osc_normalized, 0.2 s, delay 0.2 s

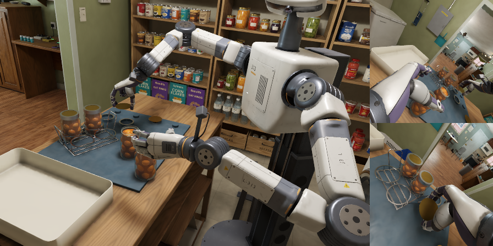R 591 -286 152, 1 -2 -100, 87 -50 2, 65, tips 15 7 124, 24 87 126, 6 86 125, -10 41 64, -21 39 57. L 511 102 227, 10 -96 -26, -99 -11 0, 95, tips 15 9 124, 21 -101 126, 4 -102 126, -13 -103 122, -28 -102 104. Base. Camera 612 801 623, -24 -86 -45, -97 23 8

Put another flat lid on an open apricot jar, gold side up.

[-0.030, 0.293, 0.042, 0.011, -0.001, 0.058, -0.30, 0.000, 0.000, 0.000, 0.000, 0.000, 0.000, 0.000, 0.000, 0.000, 0.000, 0.000, 0.000, 0.000, 0.000, 0.000, 0.000, 0.000, 0.000, 0.000, 0.000, 0.000, -0.98, 0.000, 0.000, 0.000, 0.000, 0.000, 0.000, 0.000, 0.000, 0.000, 0.000, 0.000, 0.000, 0.000, 0.000, 0.000, 0.000, 0.000, 0.000]
